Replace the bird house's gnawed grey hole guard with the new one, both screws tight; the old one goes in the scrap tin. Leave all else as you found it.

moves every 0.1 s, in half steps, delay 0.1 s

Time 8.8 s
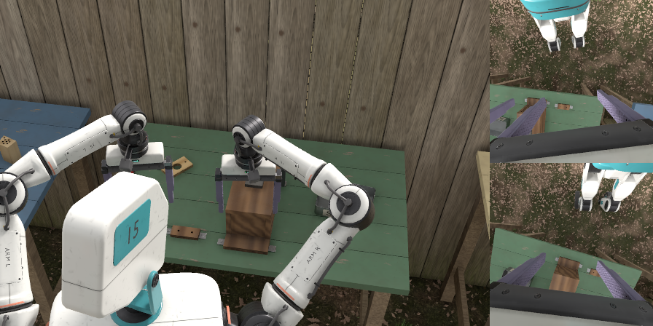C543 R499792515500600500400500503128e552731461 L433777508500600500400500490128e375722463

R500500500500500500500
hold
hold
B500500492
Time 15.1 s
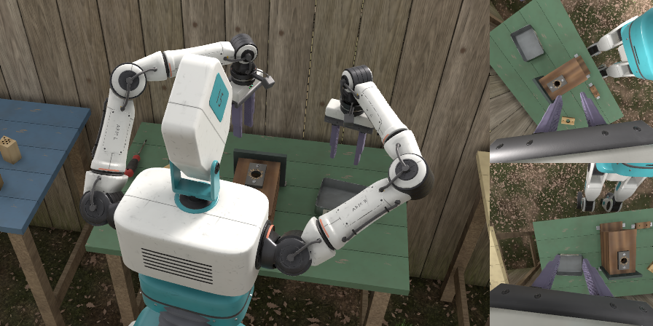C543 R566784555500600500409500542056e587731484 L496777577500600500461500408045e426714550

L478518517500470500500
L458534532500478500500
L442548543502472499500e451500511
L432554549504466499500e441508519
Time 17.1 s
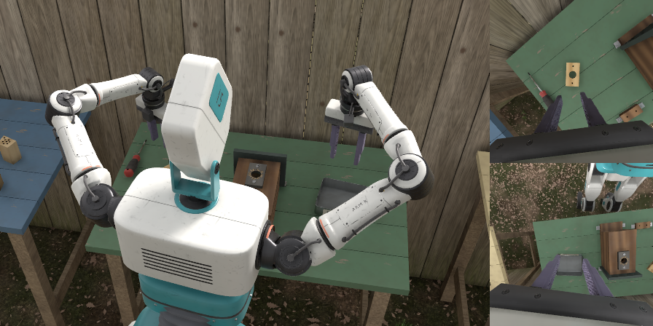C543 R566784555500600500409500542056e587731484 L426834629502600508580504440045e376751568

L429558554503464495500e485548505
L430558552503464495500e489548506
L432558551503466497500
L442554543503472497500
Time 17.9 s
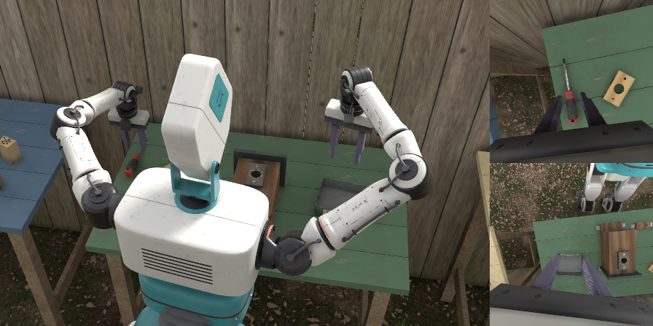C543 R566784555500600500409500542056e587731484 L402857647503599511598500479045e375768572

hold
hold
hold
hold
L498508501500498500500
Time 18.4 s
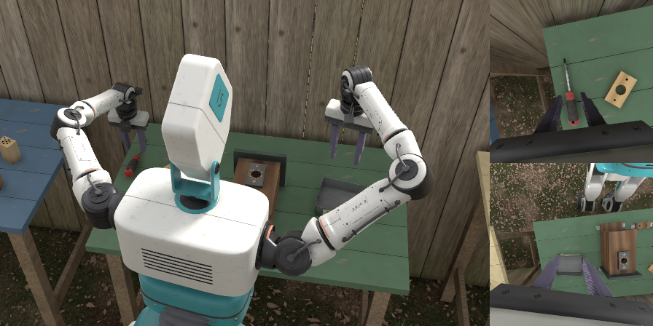C543 R566784555500600500409500542056e587731484 L402857647503599512598500478045e375768572

L497518499
L496530499
L494536500
L496536501
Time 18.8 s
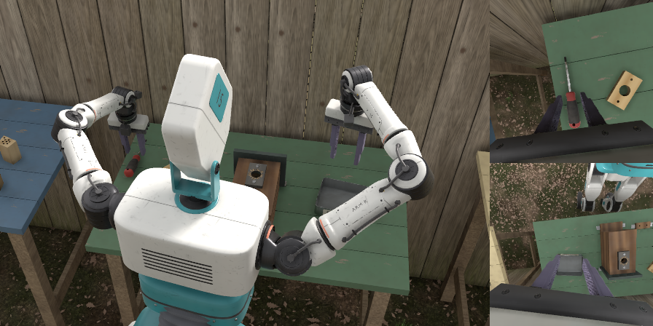C543 R566784555500600500409500542056e587731484 L401862647502599511598500479045e376770572

L498532501
L500526500
L500522500500500500460
L500518500500500500460
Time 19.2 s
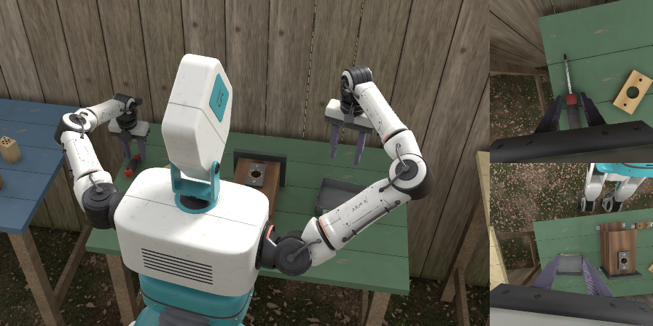C543 R566784555500600500409500542056e587731484 L401869647502599511598500479045e377774573

L500512500500500500460
L500504500
L500500500500500500473
hold
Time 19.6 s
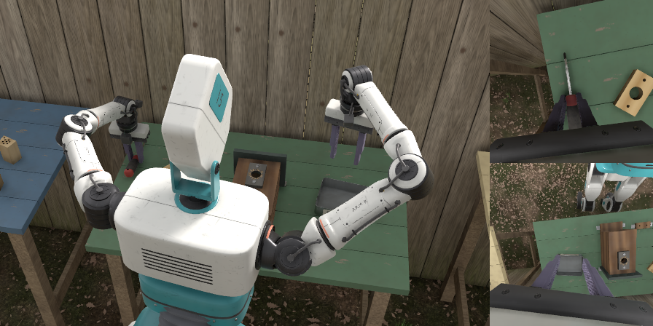C543 R566784555500600500409500542056e587731484 L401871647502599511598500479026e378775573

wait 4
L500488500
L502472499
L505452496500498500500
L512438490499494498500
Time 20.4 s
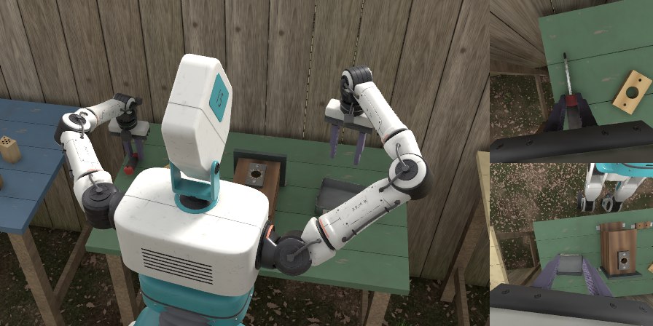C543 R566784555500600500409500542056e587731484 L401865646502599511598500480026e376772572

L531436480496488495500
L554442466491484492500
L570450457489480491500e504466499
L579454452486476490500
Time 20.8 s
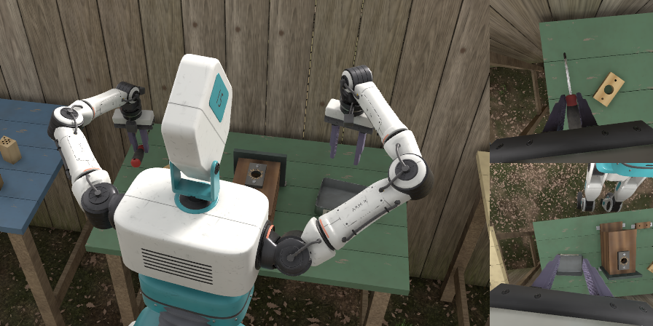C543 R566784555500600500409500542056e587731484 L412852640506600507600494492026e374764571

L581454451486474490500
L581454451486474490500
R492500502501500504500 L583454451486474490500
R482500508505500509500 L581454451486474490500
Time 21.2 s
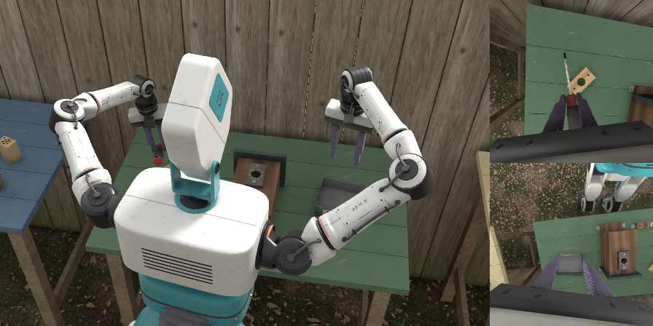C543 R565784555499600500409499542056e587731484 L430842629513599499598487513026e377759571

R466500513511500515500 L580454449486474490500
R451500518515500520500 L580454449485474492500e522474503
R444500522518500524500 L581454451485474492500e529472505
R443500524518500524500 L581454451485474492500
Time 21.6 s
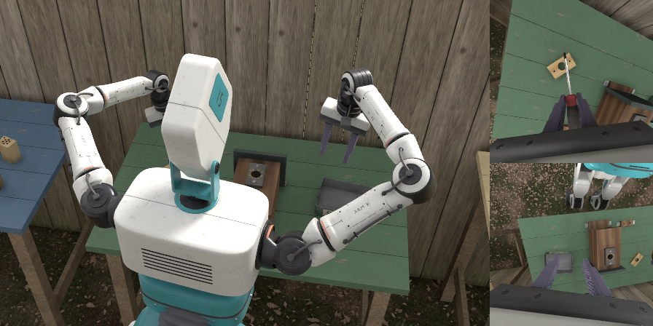C543 R557784558488599509410485541056e589733483 L446833619519598493594484531026e379755571

R442498523516500524500 L580454449483476493500
R442496523517500526500e513514488 L581454451483476493500
R442496523519500526500 L581454451483476493500
R442496523519500526500 L581454451482476495500
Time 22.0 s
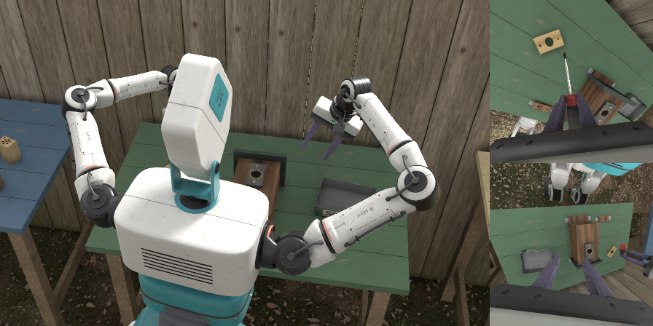C543 R543784564467592523416461537056e592737480 L466821607527595485583485553026e388749573

R444498522519500526500 L581454451482476495500
R444496522519500526500 L581454451482476495500
R442496523517500526500 L581452451482476495500
R444494522517500526500 L579452452482476495500
